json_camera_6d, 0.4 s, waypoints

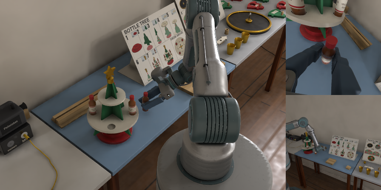R -1 29 1530, -81 53 25, -19 -64 75, 28. Base. Camera 1074, 0 -76 -65
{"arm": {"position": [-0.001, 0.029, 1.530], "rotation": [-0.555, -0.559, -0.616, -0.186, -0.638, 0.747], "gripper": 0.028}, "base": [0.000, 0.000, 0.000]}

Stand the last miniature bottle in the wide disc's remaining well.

{"arm": {"position": [0.008, -0.002, 1.426], "rotation": [-0.466, -0.439, -0.768, -0.539, -0.548, 0.640], "gripper": 0.024}, "base": [0.000, 0.000, 0.000]}
